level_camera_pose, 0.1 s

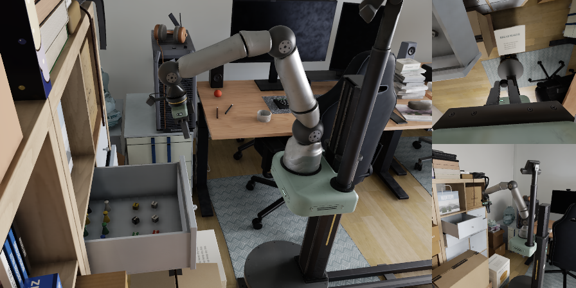R -71 669 1110, 23 97 2, -11 1 99, 17. Base. Camera 1770, 2 54 84, 100 -4 0
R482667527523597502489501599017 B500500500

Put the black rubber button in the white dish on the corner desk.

R485669540523597502489500599012
